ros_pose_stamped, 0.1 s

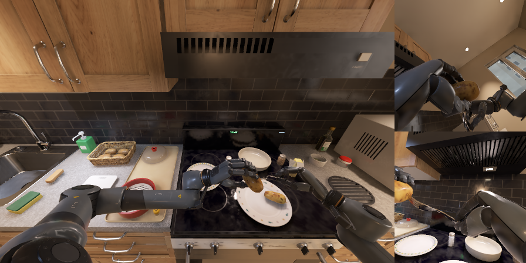R 600 -112 220, 18 83 -52, 66 29 70, 0, tips 15 42 123, 24 56 125, 6 53 124, -13 50 120. L 488 1 275, 28 -94 -18, 1 18 -98, 42, tips 17 -18 123, 26 -76 125, 6 -76 125, -15 -73 121. Base. Camera 133 37 641, 79 36 -50, 41 -91 0
right_pose: {position: {x: 0.6003, y: -0.1119, z: 0.2204}, orientation: {x: -0.353, y: -0.798, z: -0.479, w: 0.097}}
right_gripper: {position: 0.0000}
right_thumb: {thumb_x: 0.0150, thumb_y: 0.0419, thumb_z: 0.1229}
right_index: {index_x: 0.0243, index_y: 0.0559, index_z: 0.1247}
right_middle: {middle_x: 0.0056, middle_y: 0.0530, middle_z: 0.1242}
right_ring: {ring_x: -0.0129, ring_y: 0.0501, ring_z: 0.1204}
left_pose: {position: {x: 0.4883, y: 0.0013, z: 0.2749}, orientation: {x: -0.088, y: 0.762, z: -0.632, w: 0.111}}
left_gripper: {position: 0.0415}
left_thumb: {thumb_x: 0.0166, thumb_y: -0.0182, thumb_z: 0.1231}
left_index: {index_x: 0.0262, index_y: -0.0763, index_z: 0.1249}
left_middle: {middle_x: 0.0056, middle_y: -0.0763, middle_z: 0.1246}
left_ring: {ring_x: -0.0149, ring_y: -0.0726, ring_z: 0.1211}
base: {forward: 0.0000, left: 0.0000, turn_left: 0.000}

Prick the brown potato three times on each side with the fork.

right_pose: {position: {x: 0.5956, y: -0.1064, z: 0.2232}, orientation: {x: -0.349, y: -0.798, z: -0.480, w: 0.099}}
right_thumb: {thumb_x: 0.0207, thumb_y: 0.0789, thumb_z: 0.1019}
right_index: {index_x: 0.0222, index_y: 0.0336, index_z: 0.1140}
right_middle: {middle_x: 0.0056, middle_y: 0.0424, middle_z: 0.1187}
right_ring: {ring_x: -0.0128, ring_y: 0.0450, ring_z: 0.1187}
left_pose: {position: {x: 0.4896, y: 0.0006, z: 0.2737}, orientation: {x: -0.089, y: 0.763, z: -0.631, w: 0.111}}
left_gripper: {position: 0.0267}
left_thumb: {thumb_x: 0.0210, thumb_y: -0.0581, thumb_z: 0.1083}
left_index: {index_x: 0.0242, index_y: -0.0515, index_z: 0.1186}
left_middle: {middle_x: 0.0056, middle_y: -0.0628, middle_z: 0.1213}
left_ring: {ring_x: -0.0149, ring_y: -0.0686, ring_z: 0.1207}
base: {forward: 0.0001, left: 0.0000, turn_left: 0.000}
